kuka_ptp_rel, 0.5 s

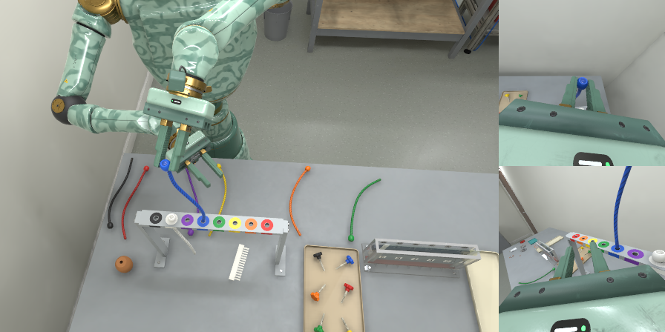R joints 56 30 -72 110 3 -48 -98, 549 10 374, 82 56 -13, 56 -83 0, 30. L joints 135 3 -124 72 107 -39 -118, 635 -56 602, 76 -36 -54, -44 -90 -1, 18. Torso joints 442. Base. Camera 960 49 1109, -51 7 -86, 14 99 0

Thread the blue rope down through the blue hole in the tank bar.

L: PTP_REL {A1 -0.31, A2 -0.26, A3 -0.97, A4 1.14, A5 -2.36, A6 1.33, A7 2.24}
L: GRIP(0.0)
